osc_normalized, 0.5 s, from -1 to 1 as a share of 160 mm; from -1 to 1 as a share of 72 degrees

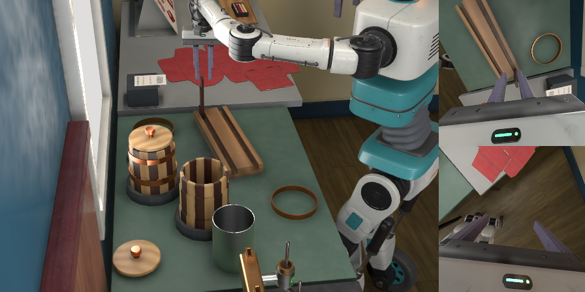R 381 -318 321, 0 0 -100, 0 -100 0, 128. L 593 237 208, -1 0 -100, 79 62 -1, 30. Base. Camera -516 1555 1130, 51 -64 -57, -78 -62 0

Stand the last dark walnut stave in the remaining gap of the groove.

[0.000, 0.000, 0.000, 0.000, 0.000, 0.000, -1.00, 0.127, -0.136, -0.256, -0.001, 0.002, 0.117, 0.53, 0.000, 0.000, 0.000]
